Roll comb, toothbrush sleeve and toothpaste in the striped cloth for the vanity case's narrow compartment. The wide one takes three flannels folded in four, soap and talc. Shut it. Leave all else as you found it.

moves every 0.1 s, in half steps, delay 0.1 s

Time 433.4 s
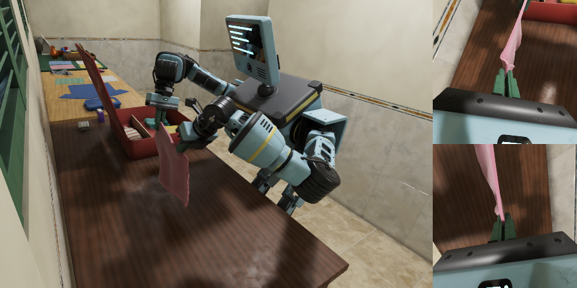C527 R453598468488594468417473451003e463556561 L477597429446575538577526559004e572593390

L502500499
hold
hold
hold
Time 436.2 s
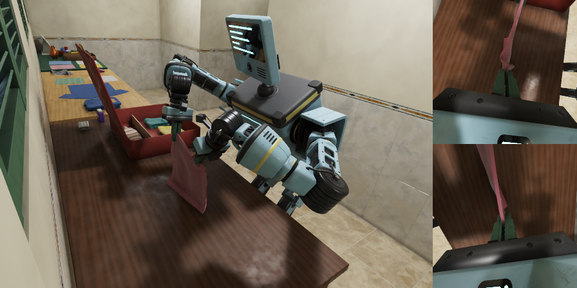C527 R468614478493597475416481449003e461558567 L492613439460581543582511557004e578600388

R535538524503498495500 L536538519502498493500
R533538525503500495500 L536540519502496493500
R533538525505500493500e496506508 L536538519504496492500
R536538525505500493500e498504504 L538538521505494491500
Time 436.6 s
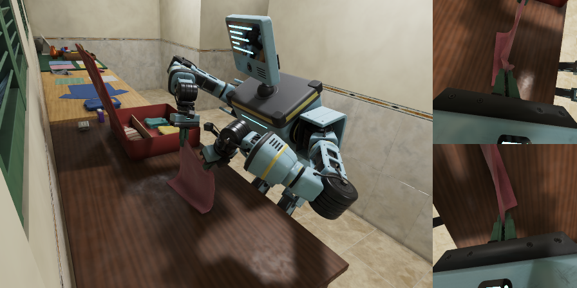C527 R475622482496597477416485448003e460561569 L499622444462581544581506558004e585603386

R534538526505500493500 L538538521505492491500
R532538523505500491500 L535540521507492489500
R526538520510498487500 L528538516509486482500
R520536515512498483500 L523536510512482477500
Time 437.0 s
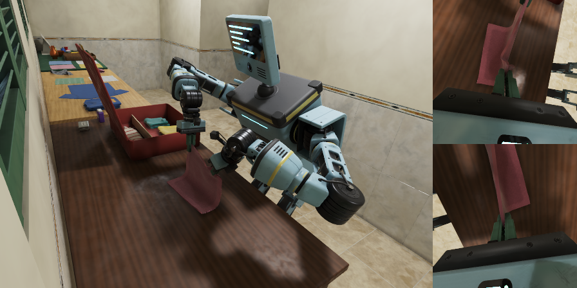C527 R482630487502598481415492447003e459563570 L507630448465581547578497563004e590606386

R514530511512498483500 L516530507514480476500
R509524508510498484500 L511524504514478476500
R504522505510500484500 L504520499513478474500
R497522500510500484500 L498522494513478474500
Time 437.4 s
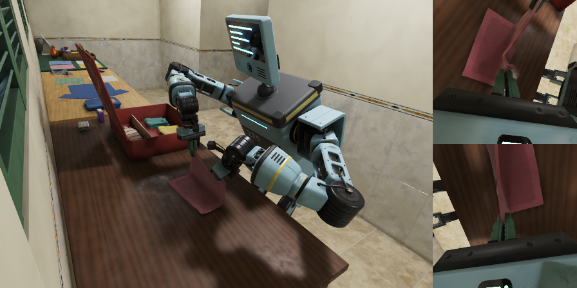C527 R485636489514598489416506446003e457568568 L509636450472581551565478572005e591609386

R488520494509498485500e496518483 L490522490513476474500
R481520490510498487500 L484520487513476474500
R480520488510500487500 L482520484510476474500
R477522488508500488500 L479520484510476474500
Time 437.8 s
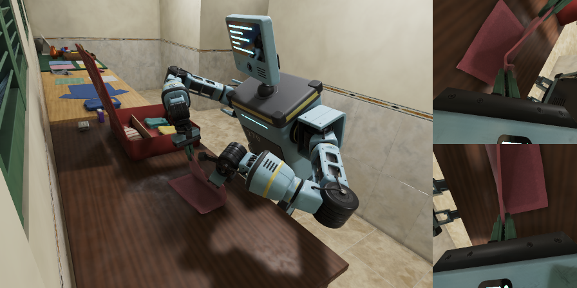C527 R482641487525597495418518446003e456572564 L507640448478581555547460578005e588611387

R476522486508498488500 L476520483508476475500
R476522486508498488500 L478522482508476475500e480498504
R476520486507500489500 L478520482508478475500
R477518485505500491500 L478518482506480479500
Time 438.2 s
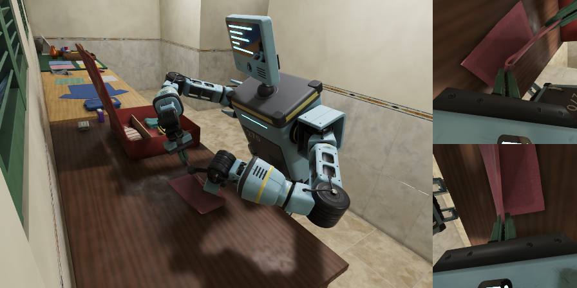C527 R477645484533594501420528446003e455578559 L501645445483580558525447581005e584612388

R480516488507500492500 L481516487505482483500
R485512491503500495500 L487512487503486487500
R492506496 L494506492501492492500
hold
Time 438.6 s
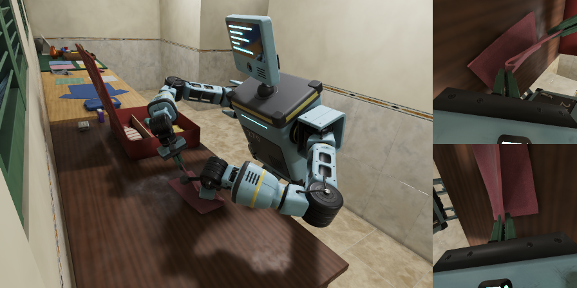C527 R473648481538593504422534447003e455583555 L498647442485579559510442581005e580612389

hold
L502500499499500498500
hold
R498502501502500499500 L500502497
R495506497503498497500 L498506494498494494500
R490512490506494495500 L495512491497488490500
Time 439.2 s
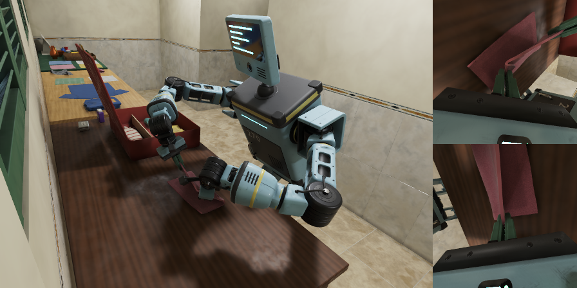C527 R473648481538593504422534447003e455583554 L497647443486579559510442581005e579612389

R483518485508492494500 L491518489497482487500
R481522482509492495500 L488524489496478485500
R481524482511492494500 L488524489495478484500
R482524484511492494500e518518452 L490524490494478487500
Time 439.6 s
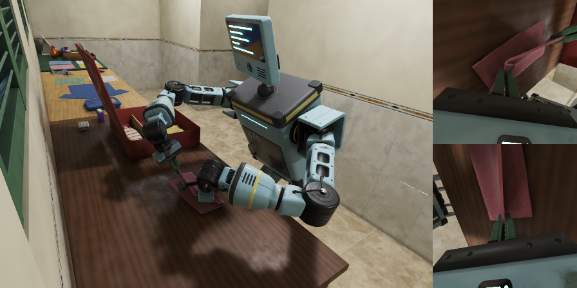C527 R470652478541591511426539445003e456587547 L495651441486581556495443582005e578613390

R483522485511492494500 L491524492494480489500
R484518487509492495500 L492522491495482491500
R490516490506494495500 L494516492497486493500
R492512493505496496500 L496514495498490494500
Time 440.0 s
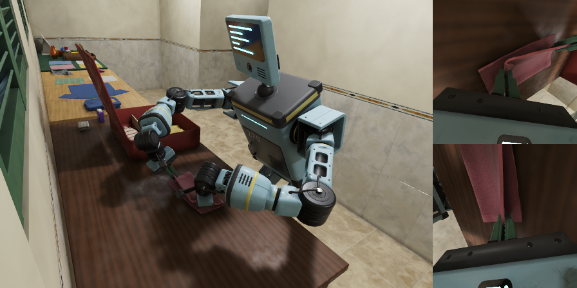C527 R466656475544588520432547444003e460592537 L493656439485584551478447582005e576613390

R496506495 L499508498497494497500
hold
hold
R498500501500500500519 L500498500500500500532
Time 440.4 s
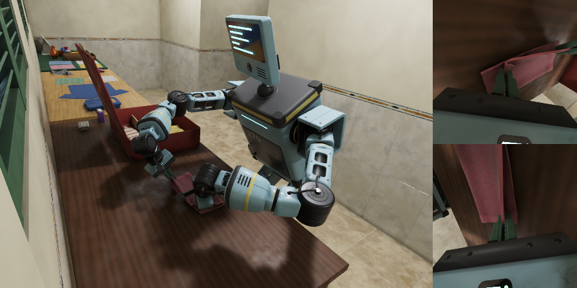C527 R465658474545587522433549444003e462594534 L493658438484586549473448581005e576613390

R498500501
L500500500
hold
hold
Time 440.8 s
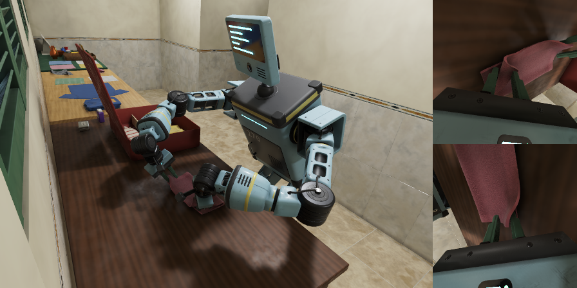C527 R465658474545587522433549444022e462594534 L493658438484586549473448581036e576613390

hold
R488492492 L502484490500498500500
R475482482501502502500 L506468479500496497500
R468464482499508508500 L513456474493494495500
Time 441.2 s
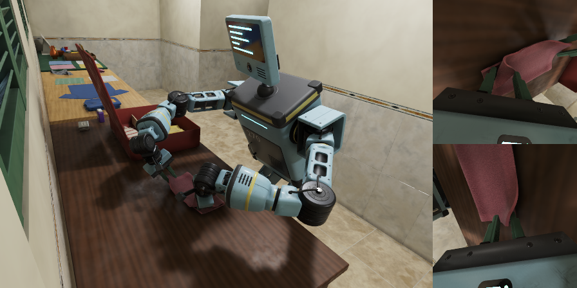C527 R463657473545587522433549444022e462594533 L493655437484586549472448581037e576613390

R467450491498514517500 L515456477488490494500e511464491
R468442505498520523500 L514464486487490493500e505462493
R476446515499524524500 L512476493489490493500
R480452524499528524500e483440555 L507484497491492495500
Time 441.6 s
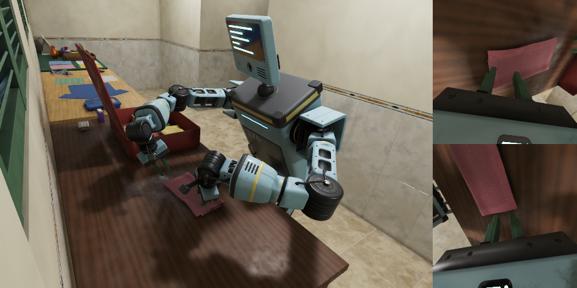C527 R456646472536592517421539452022e462588534 L496647433485590541464456583037e578606389

R484454531499530521500e485440561 L509488498491492495500
R486458537499530518500 L510490502491494495500
R489464540501530517500 L511494504491494495500
R489462540499532518500 L507492505492494496500
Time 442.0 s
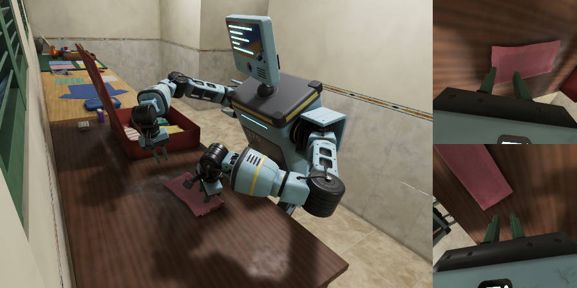C527 R453637479524597510408526472022e459576546 L498645433486593534458463583037e578603388

R488466543500532516500 L508496504493494495500
R488468546500532516500 L507498505495492497500
R490468544500532516500e504460556 L505500506493492498500
R491470546500532513500e507462553 L507502505492494496500
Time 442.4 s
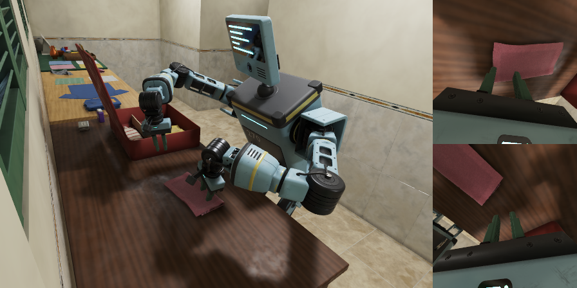C527 R451629489513599505401513496022e458567560 L500644434487595529453468582037e578601388

R491472546500534513500 L506502508493494495500
R491476549499534511500e503486557 L505502509495494497500
R492474548499534511500e499498560 L505502506495494497500
R492478550498534510500e497508559 L505502506495494497500
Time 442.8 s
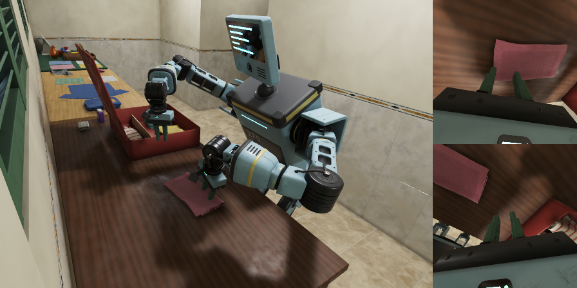C527 R449623499505600502402504521022e460561572 L501644436488596523448474581037e576600389

R492480550498534510500e498512564 L506502508495494497500
R492484553498534507500e498518561 L506504508495494497500
R492486553497534505500e499522560 L505504506495494497500
R490488552495534504500e501524558 L505504506495494497500
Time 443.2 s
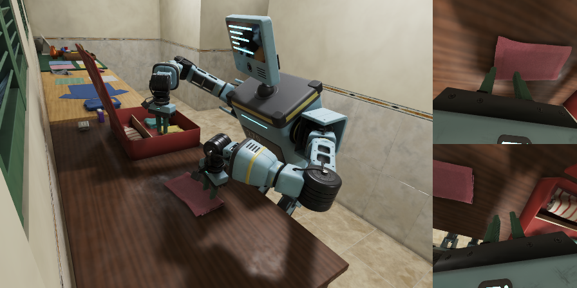C527 R448619511499600499411499546022e459563586 L502645437490598519444478580037e575599389

R490488552497534505500e503524557 L505506506495494497500
R489490547497532505500e506520552 L505506506495494497500
R491492543495530504500e507520546 L507506505496496498500
R494494533497524503500e505518535 L505506503496498498500
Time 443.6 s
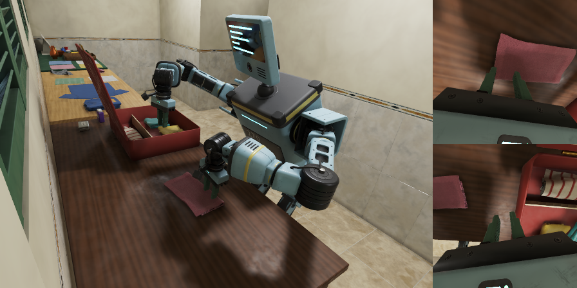C527 R446617522494600496425498566022e460568598 L503646439491598515440483578037e574598390

R495496525498516501500e503514523 L503504503497498500500
R497500513498508501500e503510516
hold
R500500500
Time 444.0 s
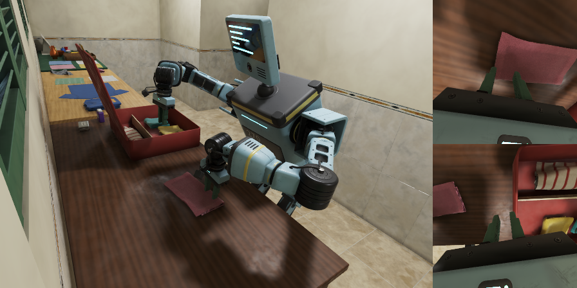C527 R445616526492600495433499574022e461572604 L504647439491599513439484578037e573598390

hold
L499502498500500500509
L499512498
L497524497
L496536498498502501500
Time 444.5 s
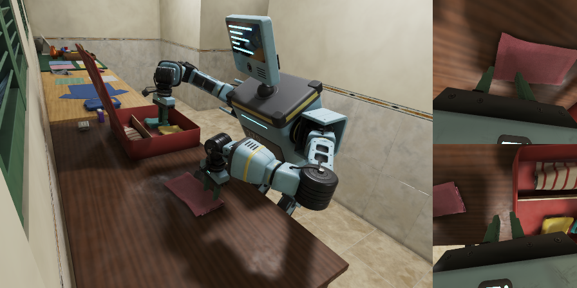C527 R445616526492600495432499574022e461572604 L504648439491599513439484578046e573599390

L496542498
L497546500
L499544498
L500536500
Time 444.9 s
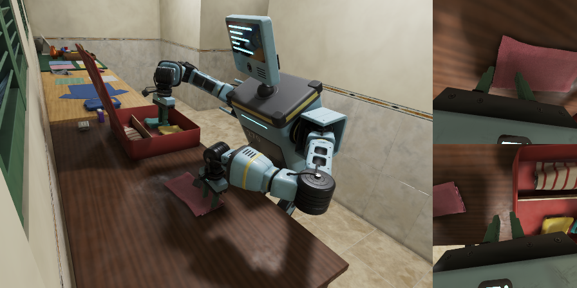C527 R445616526492600495432499574022e461572604 L503656438491599513440484578046e573603390

L500524500
L500512500
hold
hold
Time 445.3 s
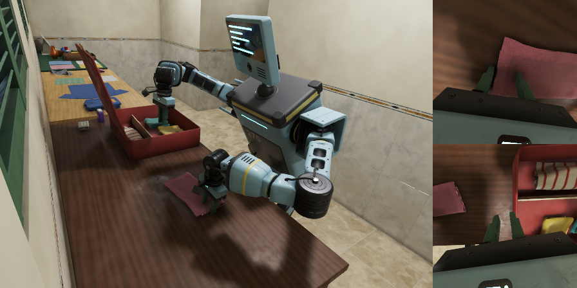C527 R445616526492600495432499574022e461572604 L503662438491599512440484578046e573606390

L500502500500500500496
hold
L500502500500500500496
hold
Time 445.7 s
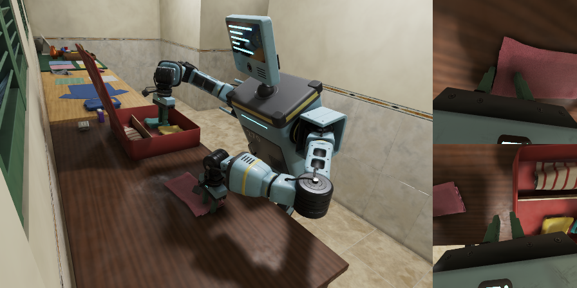C527 R445616526492600495432499574022e461572604 L503662438491599512440484578038e573606390

L500502500500500500496
hold
L502502499500500500496
hold
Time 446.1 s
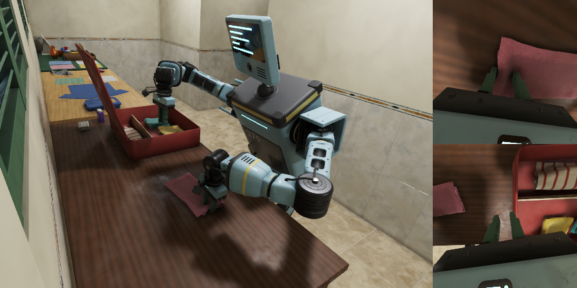C527 R445616526492600495432499574022e461572604 L503662438490599513440484578031e573606390

L500502500500500500496
hold
L500502500500500500496
hold
